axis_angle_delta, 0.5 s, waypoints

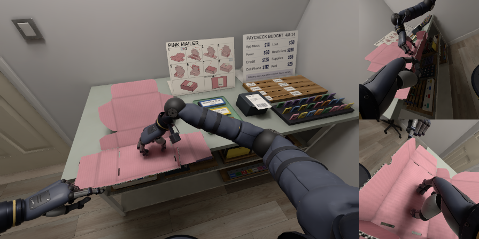R 480 18 818, 0 -6 -100, 2 100 -6, 50, tips 15 13 124, 24 79 124, 6 78 124, -10 40 66, -21 39 59. L 331 253 819, 16 -29 -94, -44 83 -33, 0, tips 33 -78 94, 29 -110 121, 6 -41 64, -10 -38 59, -22 -37 55. Base. Head -12 45. Camera 128 -17 1330, 70 -14 -70, -20 -98 0

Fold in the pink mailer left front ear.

right position: 0.0 -0.2 -2.2; rotation: -0.97 0.25 0.03 0.9; gripper: 5.5; thumb: 0.0 0.1 0.0; index: 0.1 0.4 0.2; middle: 0.1 0.5 0.1; ring: 0.0 0.0 0.0; little: 0.0 -0.1 -0.1
left position: 6.1 -0.2 1.0; rotation: -0.44 -0.57 0.69 0.1; thumb: 0.0 0.0 0.0; index: 0.0 0.0 0.0; middle: 0.0 0.0 0.0; ring: 0.0 0.0 0.0; little: 0.0 0.0 0.0
base: 0.0 0.0 0.0
head: 0.2 0.2
